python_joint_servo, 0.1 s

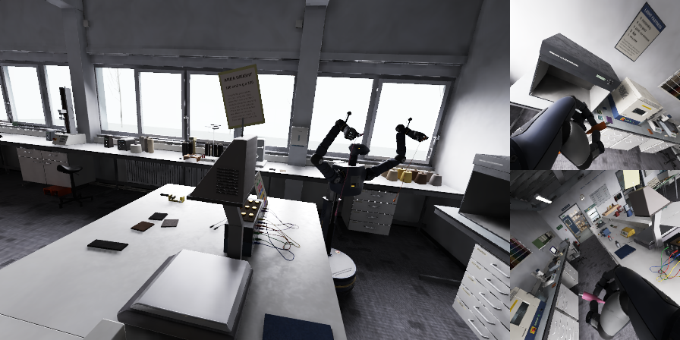R joints 159 59 -79 89 -100 107 -68, 388 -371 673, 82 43 -38, 43 -90 -10, 2, tips 18 34 106, 19 57 108, 7 44 64, -10 43 57, -22 41 52. L joints 148 57 -63 89 -107 113 -69, 388 373 673, 82 -43 -38, -42 -90 10, 2, tips 18 -34 106, 18 -56 108, 7 -45 63, -10 -43 56, -22 -42 51. Torso joints 720. Base. Camera 1401 -1624 761, -87 42 -25, 41 91 7
right.servo_j([2.768, 1.026, -1.375, 1.545, -1.748, 1.865, -1.180])
right.gripper.move(0.002)
right.move_thumb(0.018, 0.034, 0.106)
right.move_index(0.019, 0.057, 0.108)
right.move_middle(0.007, 0.044, 0.064)
right.move_ring(-0.010, 0.043, 0.057)
right.move_little(-0.022, 0.041, 0.052)
left.servo_j([2.583, 0.993, -1.107, 1.548, -1.869, 1.975, -1.198])
left.gripper.move(0.002)
left.move_thumb(0.018, -0.034, 0.106)
left.move_index(0.018, -0.056, 0.108)
left.move_middle(0.007, -0.045, 0.063)
left.move_ring(-0.010, -0.043, 0.056)
left.move_little(-0.022, -0.042, 0.051)
torso.move(0.720)
base.move(0.000, 0.000, 0.000)

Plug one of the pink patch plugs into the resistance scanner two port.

right.servo_j([2.765, 1.028, -1.377, 1.543, -1.749, 1.862, -1.183])
right.gripper.move(0.000)
right.move_thumb(0.019, 0.038, 0.105)
right.move_index(0.019, 0.052, 0.106)
right.move_ring(-0.010, 0.043, 0.056)
left.servo_j([2.579, 0.990, -1.109, 1.547, -1.871, 1.971, -1.196])
left.gripper.move(0.000)
left.move_thumb(0.019, -0.038, 0.104)
left.move_index(0.019, -0.051, 0.105)
left.move_little(-0.021, -0.042, 0.052)
base.move(0.032, -0.001, -0.042)
